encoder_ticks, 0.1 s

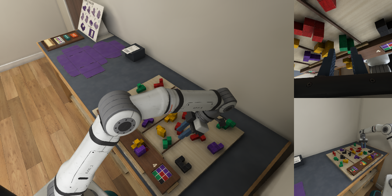R joints 29 33 79 13 103 20, 503 -196 91, -39 46 -80, -77 -64 0, 28. Torso joints 289. Camera 88 -397 725, 54 49 -69, 62 -78 -6
2383,2427,2944,2192,3222,2271,28,289

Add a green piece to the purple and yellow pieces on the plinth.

2375,2412,3010,2194,3170,2267,28,289
